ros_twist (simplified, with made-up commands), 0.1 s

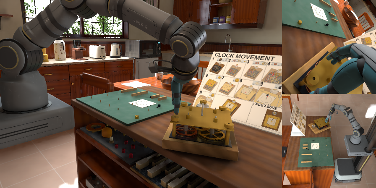R 371 -362 132, 0 0 -100, 78 63 0, 69, tips 13 0 105, 20 81 106, 5 83 106. Base. Camera -99 -719 323, 65 71 -26, 74 -67 1

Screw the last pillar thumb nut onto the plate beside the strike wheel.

twist: {linear: {x: 0.001, y: -0.003, z: -0.012}, angular: {x: -0.07, y: 0.04, z: 0.49}}
gripper: {position: 0.051}
thumb: {thumb_x: 0.000, thumb_y: 0.041, thumb_z: 0.003}
index: {index_x: -0.001, index_y: -0.030, index_z: 0.005}
middle: {middle_x: 0.000, middle_y: -0.040, middle_z: 0.000}
cmd_vel: {linear: {x: 0.000, y: 0.000}, angular: {z: 0.00}}
